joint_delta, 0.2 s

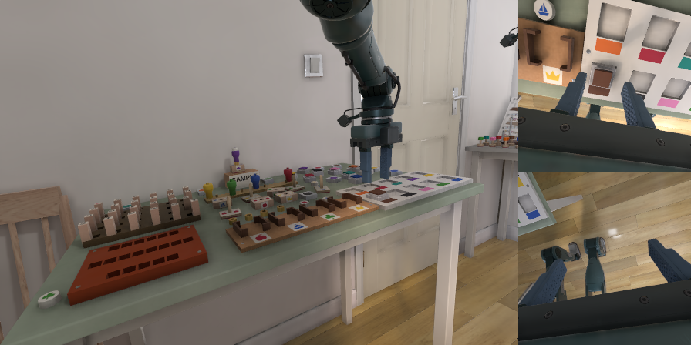R joints 106 63 -85 115 -74 104 -125, 384 -271 235, 0 0 -100, 0 -100 0, 110. L joints 106 39 -120 101 -81 68 -120, 464 183 63, 1 0 -100, 4 -100 0, 48. Torso joints 322. Base. Camera 31 626 211, 92 -33 -20, -35 -93 -10

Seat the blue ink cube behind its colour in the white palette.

R501499500500500500501500 L500501500501500500499500 B505516476
